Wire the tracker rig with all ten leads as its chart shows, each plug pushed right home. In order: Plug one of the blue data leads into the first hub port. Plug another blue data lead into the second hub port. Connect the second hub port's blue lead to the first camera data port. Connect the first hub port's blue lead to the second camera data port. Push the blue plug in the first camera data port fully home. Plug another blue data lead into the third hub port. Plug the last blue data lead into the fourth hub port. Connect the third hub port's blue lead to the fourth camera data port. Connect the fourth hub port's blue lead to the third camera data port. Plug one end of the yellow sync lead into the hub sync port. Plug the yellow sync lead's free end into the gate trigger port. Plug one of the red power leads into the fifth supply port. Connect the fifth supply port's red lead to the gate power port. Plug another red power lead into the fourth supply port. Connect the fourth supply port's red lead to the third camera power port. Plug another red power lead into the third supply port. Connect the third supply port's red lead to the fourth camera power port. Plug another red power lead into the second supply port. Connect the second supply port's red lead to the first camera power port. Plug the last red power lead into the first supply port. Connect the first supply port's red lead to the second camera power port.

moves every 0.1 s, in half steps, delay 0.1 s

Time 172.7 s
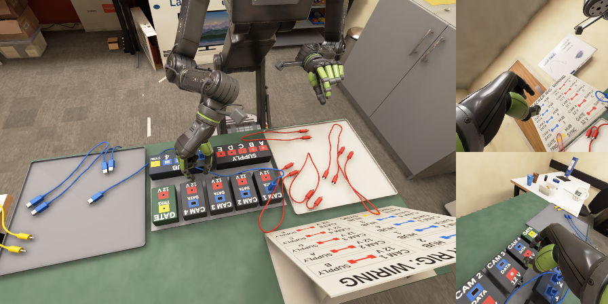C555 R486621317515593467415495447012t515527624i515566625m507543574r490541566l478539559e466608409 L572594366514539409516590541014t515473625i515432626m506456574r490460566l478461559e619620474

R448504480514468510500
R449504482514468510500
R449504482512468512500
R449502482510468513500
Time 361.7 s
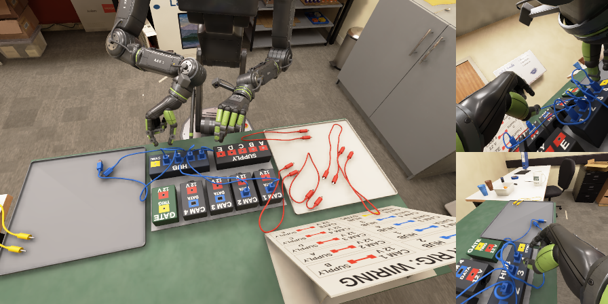C555 R457624349507576436401500489014t515526624i516567626m506543569r490541561l478539556e417599425 L499615345474559423526580553012t515473624i515434625m506457574r490459566l479461559e559623456

R499464510r500500502
R499482506m500501502r500500502
Rr500500502l500501501
Rr500500502
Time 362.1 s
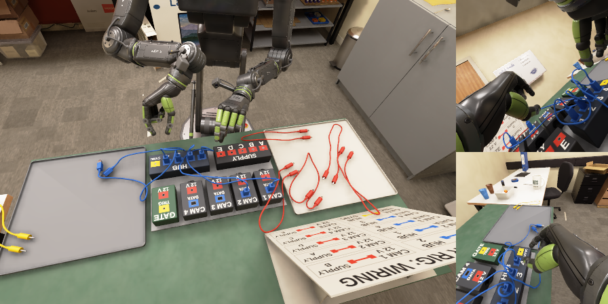C555 R457618351507576436401500489012t516527624i516567626m507542573r490541564l479538558e416598424 L499615345474559423526580553012t515473624i515434625m506457574r490459566l479461559e559623456

R501498502
Rr500499501l500500501
hold
R502498503
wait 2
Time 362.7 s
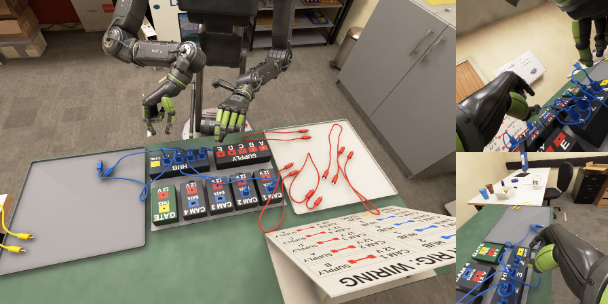C555 R457618351507576436401500489013t515527624i516567626m507543574r490540566l478539560e416598424 L499615345474559423526580553012t515473624i515434625m506457574r490459566l479461559e559623456

hold
R489502490500498500500
R474506476503496501500
R447510464507494500500
R427514458510490501500e452478506
